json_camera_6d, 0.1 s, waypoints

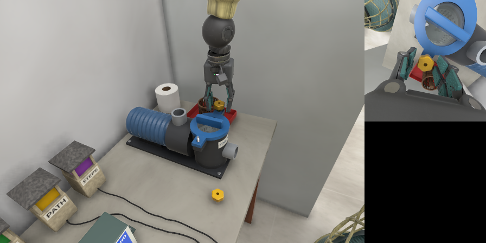R 123 -61 712, 12 78 62, -95 -10 31, 51. Base. Camera 596, -11 -78 -62
{"arm": {"position": [0.123, -0.061, 0.712], "rotation": [-0.299, 0.623, -0.723, -0.947, -0.099, 0.306], "gripper": 0.051}, "base": [0.000, 0.000, 0.000]}

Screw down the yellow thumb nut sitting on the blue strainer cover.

{"arm": {"position": [0.122, -0.061, 0.711], "rotation": [-0.317, 0.619, -0.718, -0.941, -0.112, 0.319], "gripper": 0.011}, "base": [0.000, 0.000, 0.000]}
